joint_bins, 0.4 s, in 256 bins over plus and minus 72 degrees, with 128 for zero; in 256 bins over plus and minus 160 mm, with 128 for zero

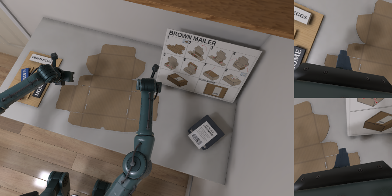R joints 99 29 -109 38 104 -63 5, 713 -339 878, 42 3 -91, 5 -100 -1, 0. L joints 100 5 -107 45 92 -68 45, 689 74 872, 40 3 -92, 6 -100 0, 0. Torso joints 260. Base. Camera 305 -399 1792, 35 6 -93, 19 -98 0

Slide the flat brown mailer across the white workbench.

115 124 131 121 126 137 126 0 119 127 127 126 123 135 131 1 128 128 128 128
